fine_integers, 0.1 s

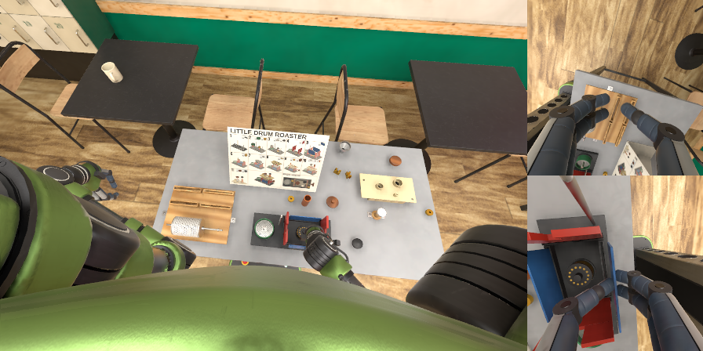R 198 -160 122, -12 -5 -99, -99 1 12, 0, tips 0 -8 144, 12 6 146, -12 6 146. L 304 557 283, 0 0 -100, 98 19 0, 15, tips 0 17 145, 12 -16 147, -12 -16 147. Base. Camera 88 7 1008, 41 4 -91, 10 -100 0
19824,-16008,12170,21237,-21413,-782,0,0,-832,14406,1151,643,14574,-1151,646,14592,30436,55713,28314,20021,24185,53,1519,0,1663,14512,1151,-1571,14669,-1152,-1560,14694,0,0,0

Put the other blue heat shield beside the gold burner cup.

21054,-16131,10567,21264,-21431,-731,0,0,477,13738,1152,-392,14088,-1151,-400,14098,30559,55756,28254,20031,24196,26,1517,0,1637,14502,1152,-1582,14665,-1151,-1550,14699,-2,-6,-2
